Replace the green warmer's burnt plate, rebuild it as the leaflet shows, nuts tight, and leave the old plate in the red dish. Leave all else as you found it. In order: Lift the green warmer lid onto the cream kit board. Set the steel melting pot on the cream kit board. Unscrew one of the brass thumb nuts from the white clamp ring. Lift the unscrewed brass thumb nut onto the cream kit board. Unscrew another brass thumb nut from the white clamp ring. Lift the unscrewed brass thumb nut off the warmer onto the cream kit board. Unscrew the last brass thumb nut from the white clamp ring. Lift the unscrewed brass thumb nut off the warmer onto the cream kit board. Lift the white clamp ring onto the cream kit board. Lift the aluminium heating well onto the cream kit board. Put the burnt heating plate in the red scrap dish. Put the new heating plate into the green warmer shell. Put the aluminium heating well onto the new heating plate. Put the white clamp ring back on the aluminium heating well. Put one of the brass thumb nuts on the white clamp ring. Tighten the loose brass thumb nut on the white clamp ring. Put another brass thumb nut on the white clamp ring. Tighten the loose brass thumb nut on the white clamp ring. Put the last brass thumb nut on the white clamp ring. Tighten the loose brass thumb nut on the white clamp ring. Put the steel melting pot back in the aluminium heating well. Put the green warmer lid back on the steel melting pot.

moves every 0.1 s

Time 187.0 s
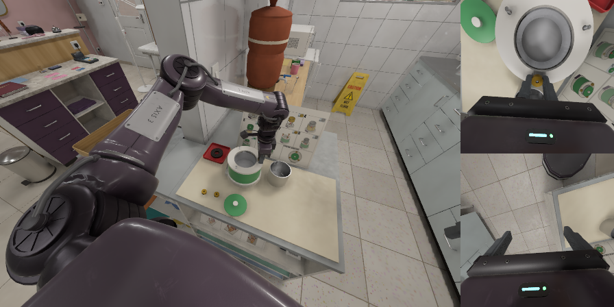C548 R629591266500600500416500555110e615514193 L534638364500600500517500599022e472537335 E534548

L499499499500524500500
L499499499500518500500
L499499499500517500500e502504500
L499499499500517500500
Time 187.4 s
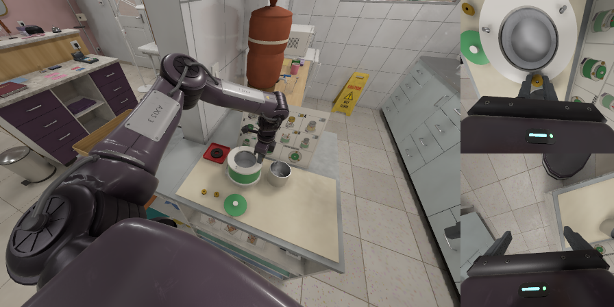C548 R629590266500600500416500555110e614514193 L534638364500600500548500588022e472538335 E534548

L499499499500519500500
L499499499500532500500e502502500
L499499499500543500500
L499499499500536500500
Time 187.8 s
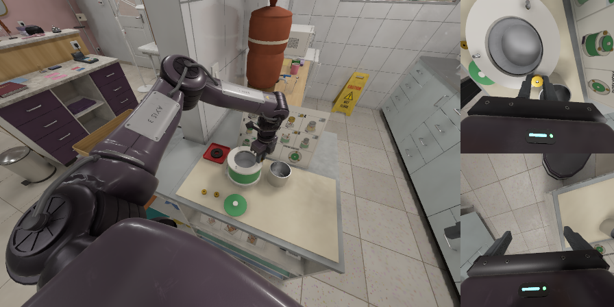C548 R629591266500600500416500555110e614514193 L534639364500600500577500563022e472537335 E534548

L499499499500524500500e502504500
L499499499500518500500
L499499499500517500500
L499499499500517500500
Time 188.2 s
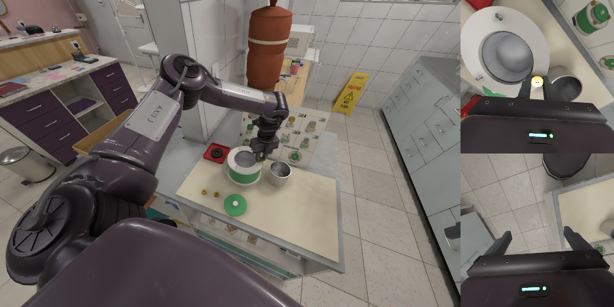C548 R629591266500600500416500555110e615514193 L534638364500600500596500527022e472537335 E534548

L499499499500519500500e503504500
L499499499500532500500
L499499499499543500500e502503500
L499499499499536500500
